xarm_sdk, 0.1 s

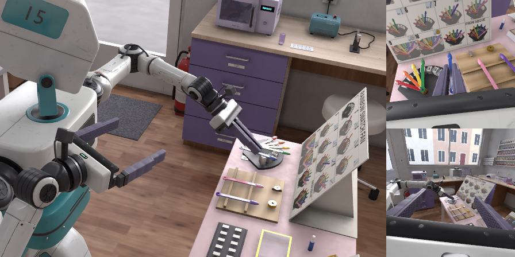R 326 -83 350, 39 92 -7, 91 -40 -12, 128. L 558 399 79, 80 -13 -58, -15 -99 0, 9. Base. Camera 625 -940 963, -17 83 -53, 96 26 9
right.set_servo_cartesian([326.1, -82.9, 350.3, -120.0, -82.1, 6.8])
right.set_gripper_position(850)
left.set_servo_cartesian([558.4, 399.2, 78.6, 179.6, -54.4, -8.5])
left.set_gripper_position(58)
base.move(0.0, 0.0, 0.0)

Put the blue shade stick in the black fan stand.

right.set_servo_cartesian([326.2, -82.8, 350.3, -120.2, -82.1, 7.0])
left.set_servo_cartesian([577.7, 442.7, 78.5, 180.3, -54.7, -16.1])
left.set_gripper_position(0)
